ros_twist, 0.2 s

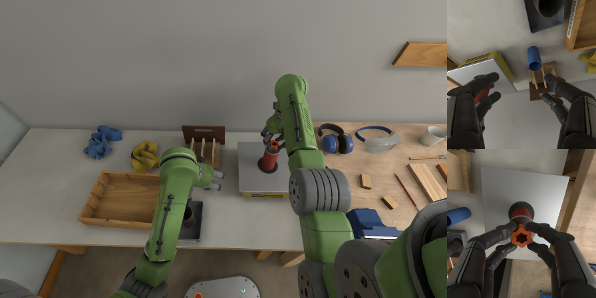R 567 -265 151, 0 0 -100, -2 -100 0, 14, tips 19 -15 146, 18 15 146, -18 17 146, -18 -16 146. L 447 5 167, 39 -21 -90, 46 89 0, 72, tips 19 44 146, 18 -44 146, -18 -44 146, -18 44 146. Base. Camera 108 -10 774, 59 -8 -80, -13 -99 0

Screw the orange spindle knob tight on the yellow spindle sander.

right_twist: {linear: {x: 0.000, y: 0.000, z: 0.000}, angular: {x: 0.01, y: 0.01, z: -1.17}}
right_gripper: {position: 0.000}
right_thumb: {thumb_x: 0.000, thumb_y: 0.000, thumb_z: 0.000}
right_index: {index_x: 0.000, index_y: 0.000, index_z: 0.000}
right_middle: {middle_x: 0.000, middle_y: 0.000, middle_z: 0.000}
right_ring: {ring_x: 0.000, ring_y: 0.000, ring_z: 0.000}
left_twist: {linear: {x: 0.000, y: 0.000, z: 0.000}, angular: {x: 0.00, y: 0.00, z: 0.00}}
left_gripper: {position: 0.072}
left_thumb: {thumb_x: 0.000, thumb_y: 0.000, thumb_z: 0.000}
left_index: {index_x: 0.000, index_y: 0.000, index_z: 0.000}
left_middle: {middle_x: 0.000, middle_y: 0.000, middle_z: 0.000}
left_ring: {ring_x: 0.000, ring_y: 0.000, ring_z: 0.000}
cmd_vel: {linear: {x: 0.000, y: 0.000}, angular: {z: 0.00}}
